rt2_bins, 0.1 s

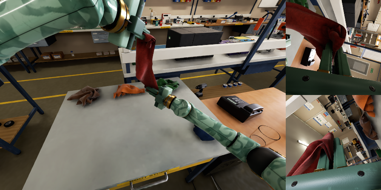R 651 -58 956, 71 71 2, -20 24 -95, 4. L 571 -30 1240, 73 -54 -42, 24 -36 90, 7. Base. Head -3 40. Camera 179 -4 1316, 76 -4 -64, -5 -100 0

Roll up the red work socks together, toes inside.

0 128 128 128 128 128 128 255 127 131 125 127 129 128 243 128 128 128 128 128
